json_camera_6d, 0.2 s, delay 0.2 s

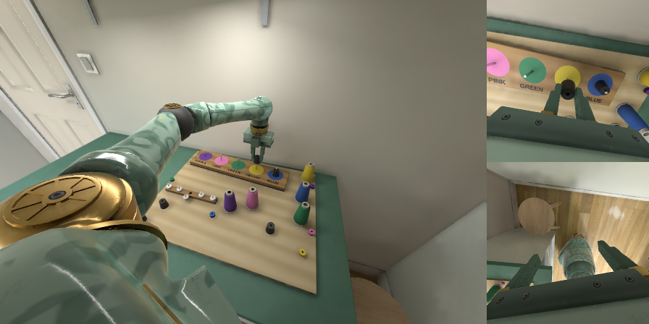R 446 330 109, 0 78 63, 3 63 -78, 110. L 59 -21 719, 0 78 63, 92 24 -30, 25. Base. Head 48 39. Camera 545, 0 -78 -63
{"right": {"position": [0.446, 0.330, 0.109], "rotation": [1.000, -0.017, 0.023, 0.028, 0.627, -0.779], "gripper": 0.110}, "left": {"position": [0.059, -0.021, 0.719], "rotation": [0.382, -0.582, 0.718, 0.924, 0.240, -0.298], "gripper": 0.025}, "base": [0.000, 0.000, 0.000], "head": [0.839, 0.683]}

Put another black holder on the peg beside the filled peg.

{"right": {"position": [0.446, 0.330, 0.109], "rotation": [1.000, -0.016, 0.023, 0.028, 0.627, -0.779], "gripper": 0.110}, "left": {"position": [0.059, -0.015, 0.722], "rotation": [0.382, -0.582, 0.718, 0.924, 0.240, -0.297], "gripper": 0.000}, "base": [0.000, 0.000, 0.000], "head": [0.837, 0.684]}
